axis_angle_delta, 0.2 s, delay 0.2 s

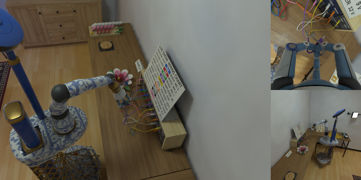R 479 -136 307, 33 -23 -91, -14 -97 20, 0, tips 0 -9 134, 5 3 131, -6 7 135. Base. Camera 27 -902 1430, 38 56 -74, 86 -51 5

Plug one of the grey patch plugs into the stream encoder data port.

position: -1.3 -7.3 2.4; rotation: -0.29 -0.05 -0.96 2.6; gripper: 0.0; thumb: 0.0 1.1 -0.8; index: -1.0 -0.5 -0.8; middle: 1.5 -1.2 -1.5
base: 0.0 0.0 0.0
